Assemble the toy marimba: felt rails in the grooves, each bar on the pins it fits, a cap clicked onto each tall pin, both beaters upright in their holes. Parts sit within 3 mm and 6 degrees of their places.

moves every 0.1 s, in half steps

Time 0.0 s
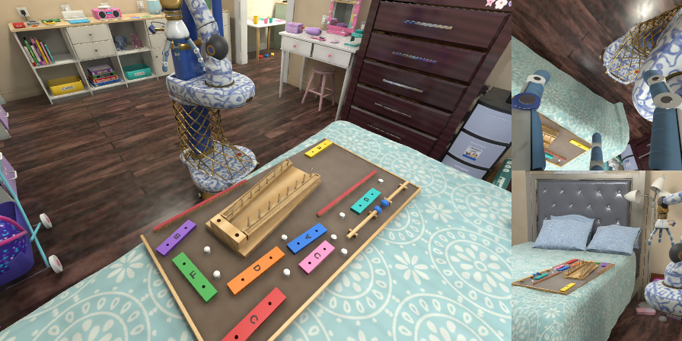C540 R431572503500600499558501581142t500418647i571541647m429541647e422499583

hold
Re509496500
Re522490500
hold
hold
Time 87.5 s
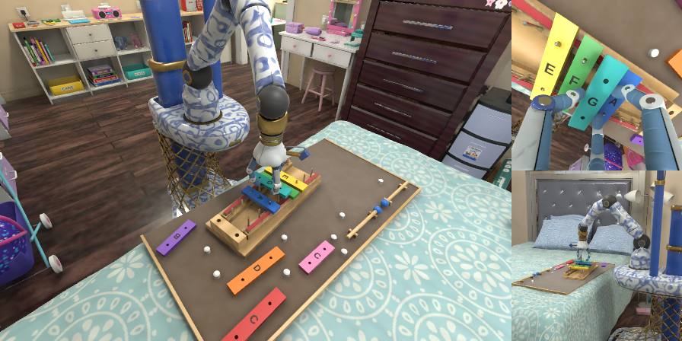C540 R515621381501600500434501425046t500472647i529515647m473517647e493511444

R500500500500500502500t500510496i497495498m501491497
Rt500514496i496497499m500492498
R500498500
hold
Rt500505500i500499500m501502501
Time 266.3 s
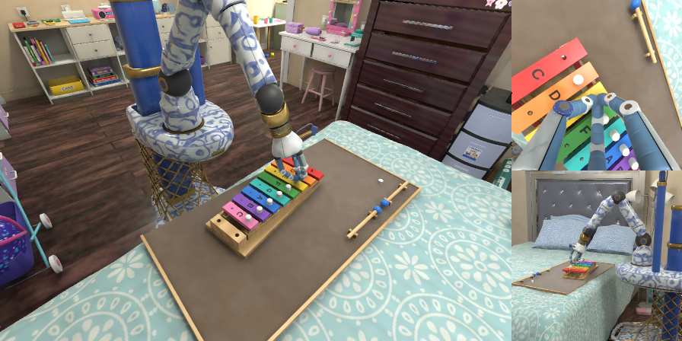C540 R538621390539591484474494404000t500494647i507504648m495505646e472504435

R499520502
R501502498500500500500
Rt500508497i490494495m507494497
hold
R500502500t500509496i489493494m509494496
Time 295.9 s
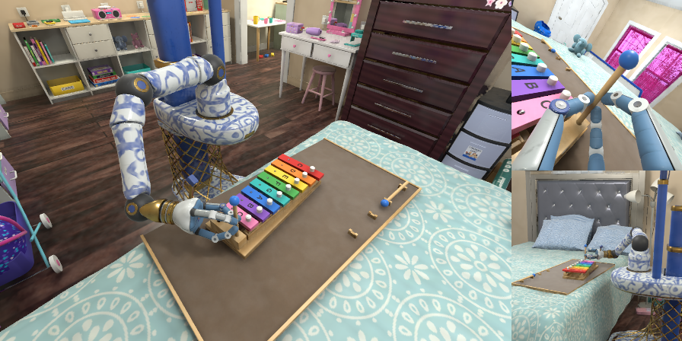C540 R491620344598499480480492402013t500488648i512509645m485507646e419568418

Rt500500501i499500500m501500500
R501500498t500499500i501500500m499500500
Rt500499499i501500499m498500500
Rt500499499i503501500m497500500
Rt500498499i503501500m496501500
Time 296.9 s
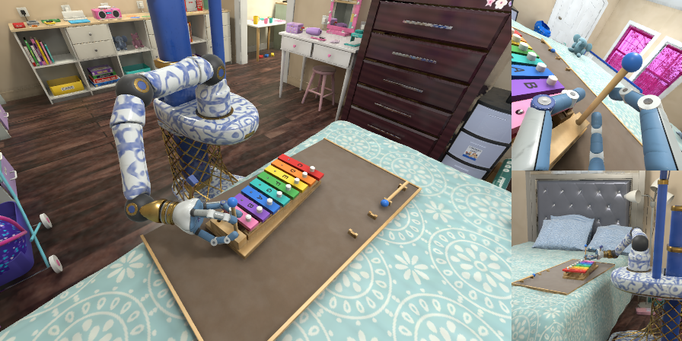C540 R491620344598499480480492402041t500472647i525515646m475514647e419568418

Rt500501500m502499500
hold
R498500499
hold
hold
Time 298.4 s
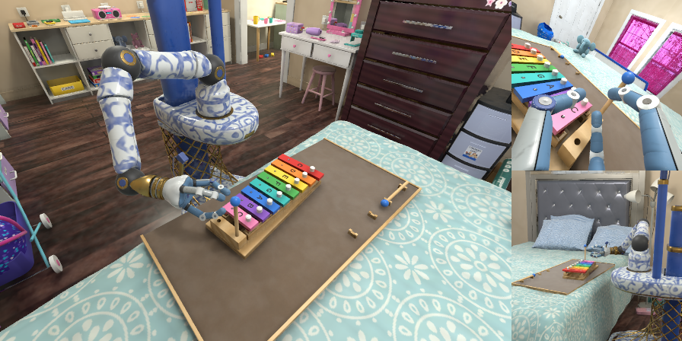C540 R483613356598505478478502402039t500473647i524514646m476513647e412552426

R589472569534500517500
R606480552538502519500
R619488537541506522500
R619494525541508522500
R621496519543512523500
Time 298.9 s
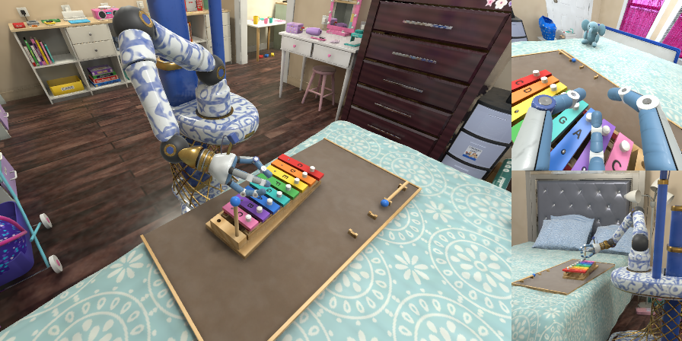C540 R510609368594528480471530409038t500473647i524514646m477513647e426530428

R622498517543516523500
R621498519542518525500
R620496516542520525500
R621496514541522527500
R621498514539526526500
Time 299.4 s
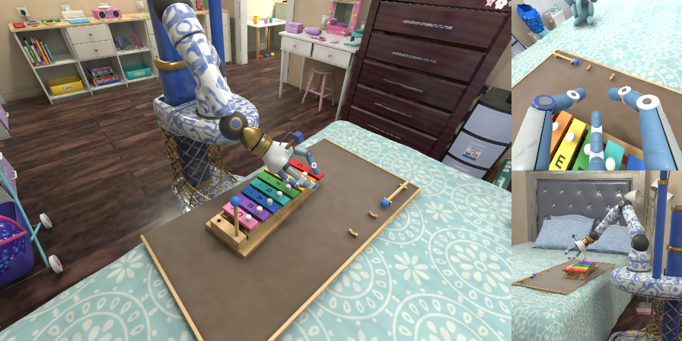C540 R545610373580557482446554435038t500473647i524514646m477513647e453518428

R623498515537528525500
R623498515536530524500
R621496514533532526500
R623496515530532527500
R622502513527532525500
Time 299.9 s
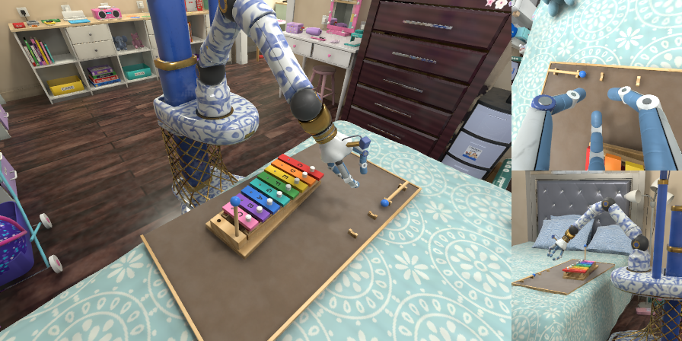C540 R577610377561578485422555471038t500473647i524514646m477513647e492515439

R620512512525532525500
R615528512521532523500
R609548512519532522500
R589568509515528521500
R560586506511524517500
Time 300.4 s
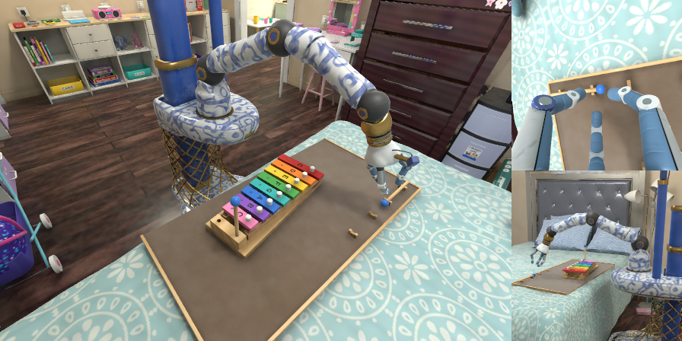C540 R604621380541591487409541503038t500473647i524514646m477513647e524538446

R533584504506520513500
R513568501503512508500
R501542498503506503500
hold
R498504499
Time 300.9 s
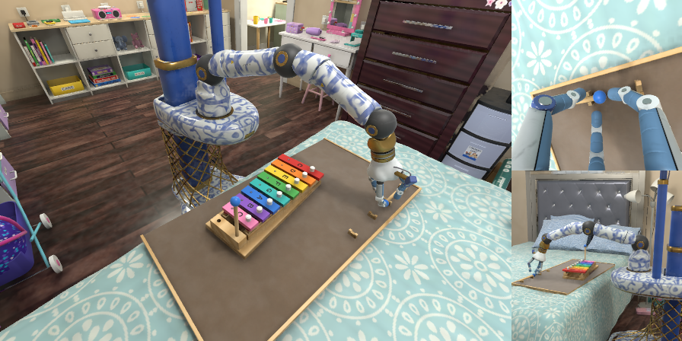C540 R607633381535593487408537512038t500473647i524514646m477513647e530553445

hold
hold
hold
R501510498t500502500i498499501m502499500
R503520497t500504499i497499499m504498499
R503526497t500508497i491495497m510494496
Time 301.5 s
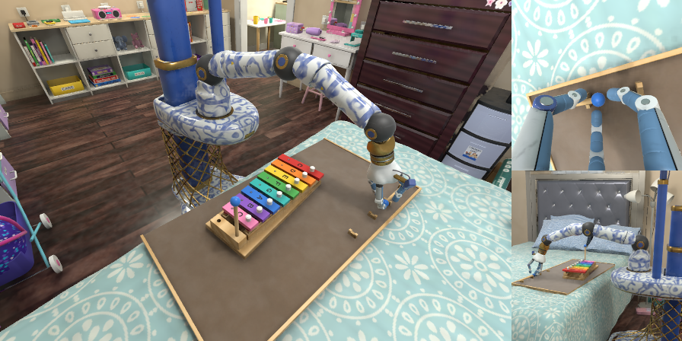C540 R607636380535593487408536512033t500476646i522513646m479512646e530555444

R503524499498500499500t500501500i499500500m501500500
R500516500t500498501m498501501
Ri503502502
hold
hold
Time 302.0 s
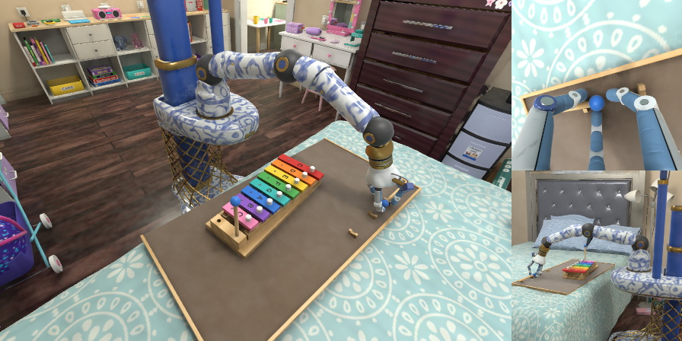C540 R607639380535593486408537512033t500475647i521513647m479512647e530557444

hold
Rt500503500i497498500m502499500
Rt500505500i495497500m504498500
Rt500505500
Rt500505500i496497500m504498500
Rt500504499i495497498m505497498
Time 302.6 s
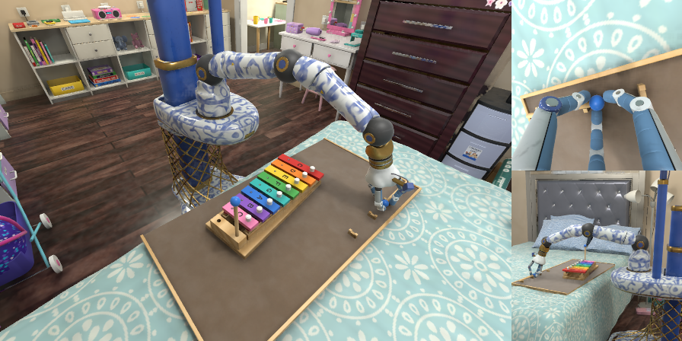C540 R607639380535593486408537512022t500481647i517510647m483510647e530557444

Rt500510495i487492493m513493493
Rt500510495i486492492m514492493
Rt500508496i489494494m511494495
Rt500511495i485492492m515492492
Rt500512494i484491491m516491491
hold
hold
Ri485491492
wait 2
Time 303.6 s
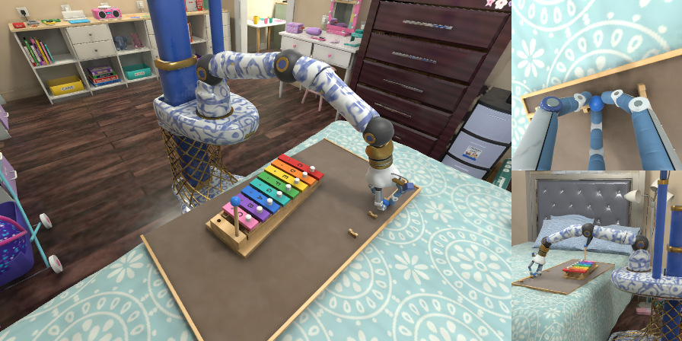C540 R607639380535593486408537512018t500483645i514508646m485508646e530557444

R500482500
R500458500499500502500
R502426501495502509500
R502404501491502513500t500511495i485492492m515492492
R501386503488502519500
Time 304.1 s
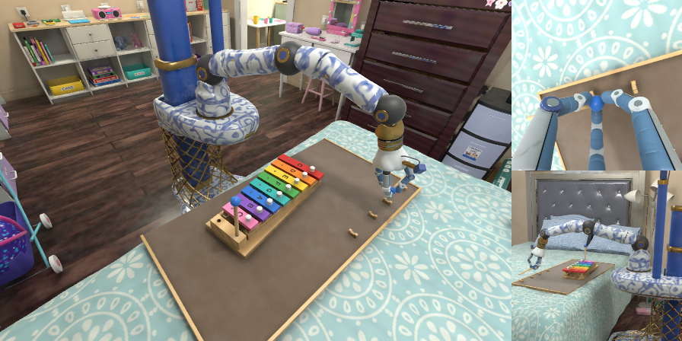C540 R607622380529594482406531511018t500483645i515508646m485509645e530552447

R495376502485502522500
R481376510484502524500
R463378513484502526500
R445384504483504528500i485493492m514491492
R434394494480504531500
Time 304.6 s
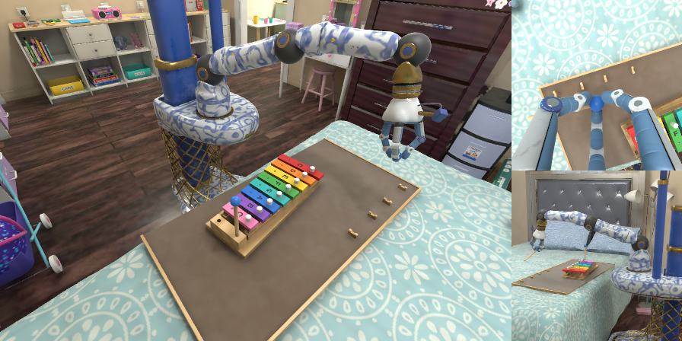C540 R598591381508594467401512510018t500483645i515508646m485509645e530545451

R419416477478504534500
R406438466477504536500
R389464466477504536500
R379484475477504536500
R375496480477504536500
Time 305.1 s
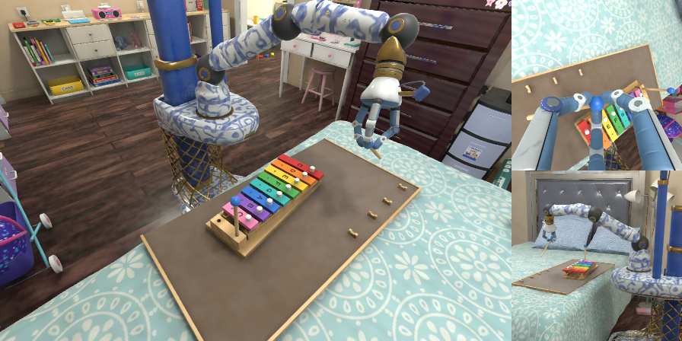C540 R574579374482585451402487513018t500483645i514508646m485509645e528531462

R374502477477504536500
R374502477476504534500
R373502479476506534500
R373502479478506534500
R374504477478504534500e516512541
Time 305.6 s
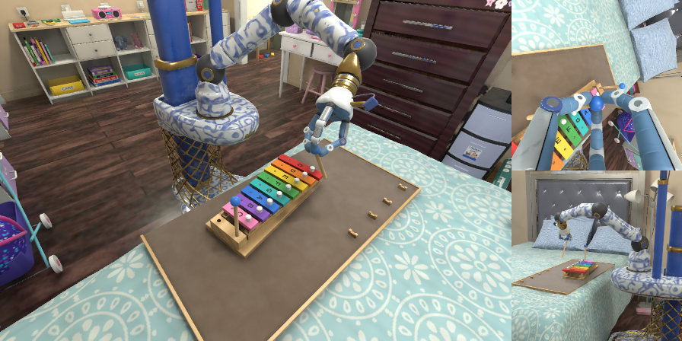C540 R537579366456562436411460523018t500483645i514508646m485509645e528524476

R373504479479504533500
R373502479479504533500
R372502476480504531500
R372502476482506530500
R374506477483506528500
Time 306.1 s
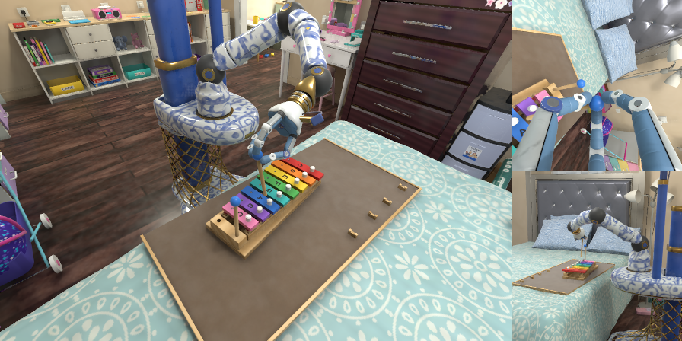C540 R504579360440537429425444535018t500483645i514508646m485509645e534531482

R374512477484504526500
R389528481485502522500
R410542484487502516500e540610479
R443548491491502512500e532602484
R474542496495500507500e520578493
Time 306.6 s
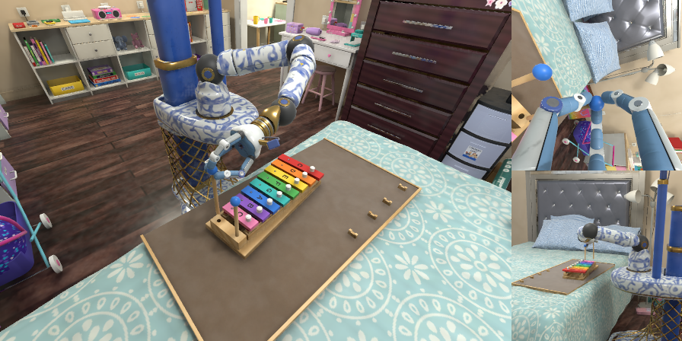C540 R482587356434520427435437542018t500483645i514508646m485509645e543554478

R489526500499500504500
hold
hold
hold
hold
R504502500
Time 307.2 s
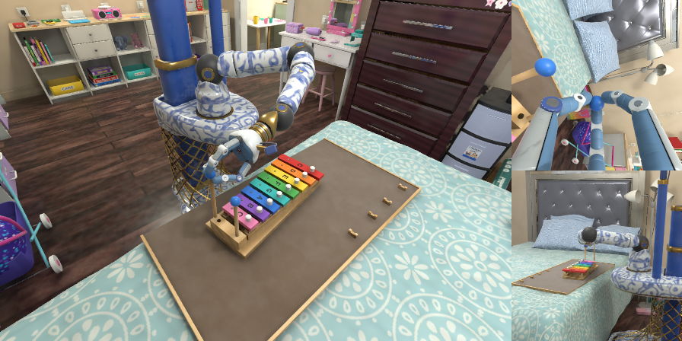C540 R481590356434519427435436542018t500483645i514508646m485509645e544559477

R508506497
R508506495
R508506495
R508506495
R505506498
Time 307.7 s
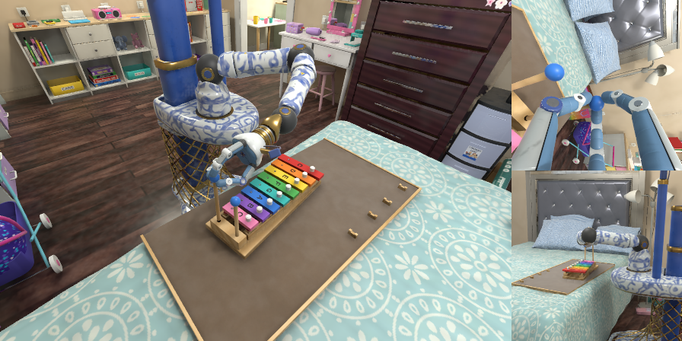C540 R483591354434519427435437542018t500483645i514508646m485509645e544560477

R500506500
R500504500
R500504500
R500504500
R500506500
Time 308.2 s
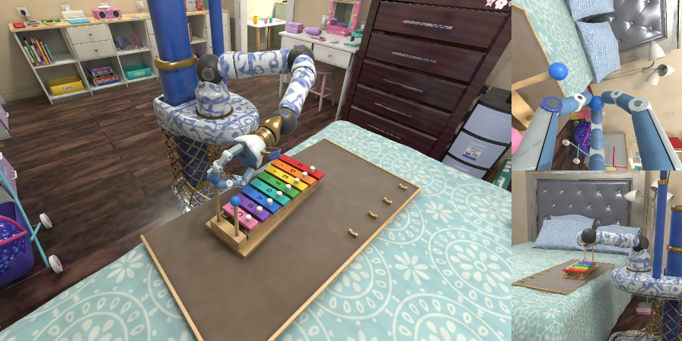C540 R483592354434519427435436542018t500483645i514508646m485509645e544562476

R497508501498500499500
R497510503
R499510504496500499500e504524506
R499510504e503524503
R499510504496500499500
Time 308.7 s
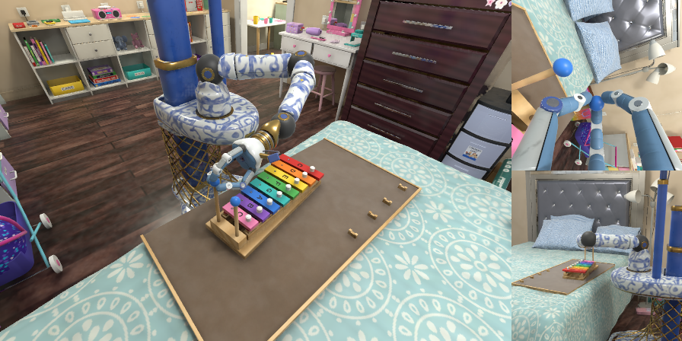C540 R483595355434518427435438544018t500483645i514508646m485509645e545566477

R497510503
R497510503499500497500
R497512503499500497500
R499512502
R500510500
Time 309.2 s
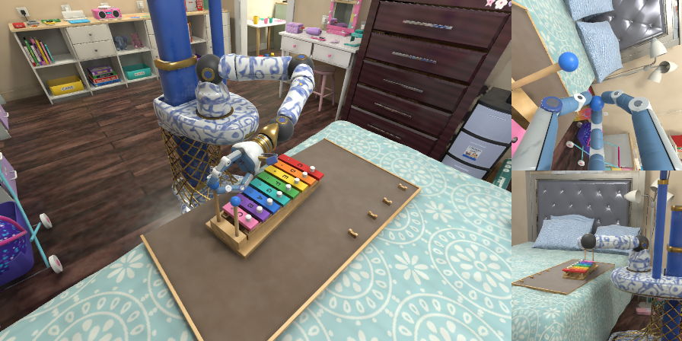C540 R482598356434517427434440545018t500483645i514508646m485509645e545569478

R500510500e501520498
R500510500
R500508500
hold
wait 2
Rt500506498i491495496m508495496
